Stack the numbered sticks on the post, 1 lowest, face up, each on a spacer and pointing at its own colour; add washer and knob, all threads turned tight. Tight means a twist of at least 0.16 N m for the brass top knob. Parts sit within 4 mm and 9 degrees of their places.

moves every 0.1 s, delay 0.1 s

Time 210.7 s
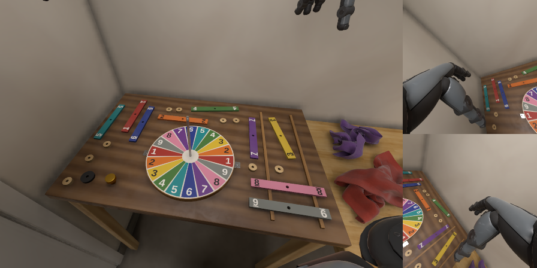C545 R564522360500600501476499597096t517487622i529606624m506607625r482607621e619530283 L434511359500600500523500403096t517513622i529394623m506393625r482393621e399516272

hold
L506498503500501497500
L515495508501503493500
R500500500 L528492514502505488500
L541490520502507484500
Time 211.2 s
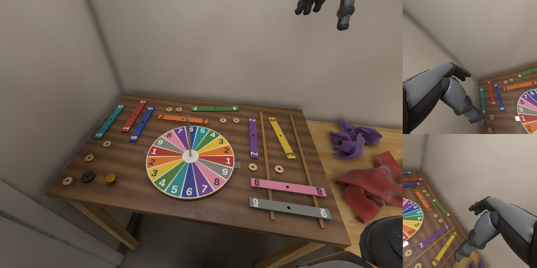C545 R564522360500600501477499597096t517487622i529606624m506607625r482607621e619530283 L441509362511599501519499402096t517513622i529394623m506393625r482393621e402516275

L556491521502510482500
L568494520501513483500e528500522
L574499515501516488500
L577505507501518493500
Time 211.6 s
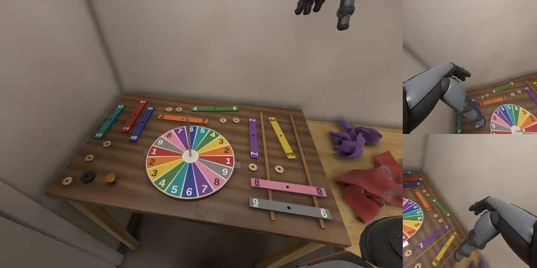C545 R564522360500600501477499597096t517487622i529606624m506607625r482607621e619530283 L470507371533594497499498400096t517513622i529394623m506393625r482393621e415516285

L576513498501519501500
L575519489501522510500
L544519483499521519500
L496514482497516526500e516486498
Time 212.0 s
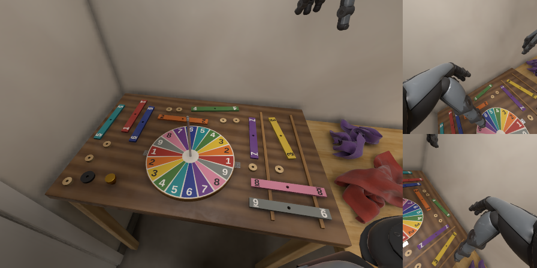C545 R564522360500600501477499597096t517487622i529606624m506607625r482607621e619530283 L497513368523597489471496404096t517513622i529394623m506393625r482393621e427517292

L458517489494513523500e496493495
L437527497491512515500e481508498
L441540503490514508500e475521501
L458549505492517504500e475526501
